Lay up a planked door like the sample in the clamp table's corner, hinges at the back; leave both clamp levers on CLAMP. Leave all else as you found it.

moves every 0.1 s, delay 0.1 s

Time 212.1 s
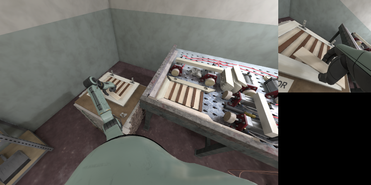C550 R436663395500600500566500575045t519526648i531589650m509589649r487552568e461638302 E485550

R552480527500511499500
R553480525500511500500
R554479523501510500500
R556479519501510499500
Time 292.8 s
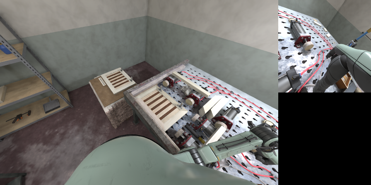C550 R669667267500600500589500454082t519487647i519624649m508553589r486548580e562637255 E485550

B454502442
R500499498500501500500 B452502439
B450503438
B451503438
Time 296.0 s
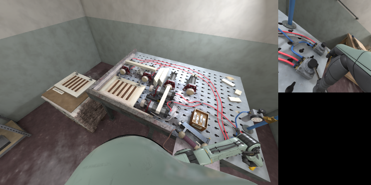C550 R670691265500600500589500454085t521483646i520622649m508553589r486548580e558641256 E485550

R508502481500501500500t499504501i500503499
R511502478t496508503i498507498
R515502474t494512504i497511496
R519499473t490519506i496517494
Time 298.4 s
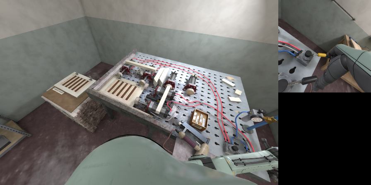C550 R682675244500600500589500454078t522490648i520621650m508553589r486548580e568632248 E485550

R491473466
R492476469
R494481476
R496488484
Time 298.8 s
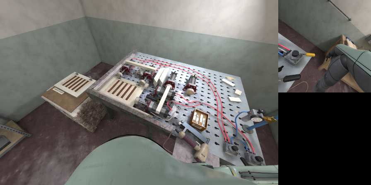C550 R678664231500600500589500454081t520487647i520621650m508553589r486548580e567633242 E485550

R498494493
hold
hold
hold
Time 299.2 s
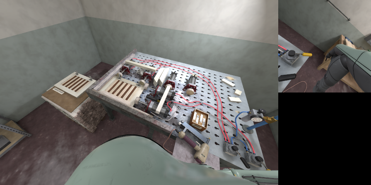C550 R678663229500600500589500454081t520487647i520621650m508553589r486548580e567633241 E485550

hold
hold
hold
hold
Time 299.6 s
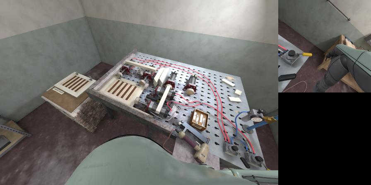C550 R678663229500600500589500454081t520487647i520621650m508553589r486548580e568633241 E485550

hold
hold
hold
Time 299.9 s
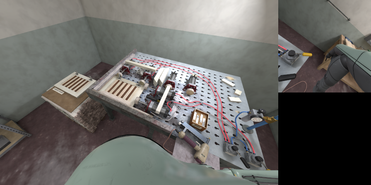C550 R678663229500600500589500454081t520487647i520621650m508553589r486548580e568633241 E485550

hold
hold
hold
hold
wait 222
done
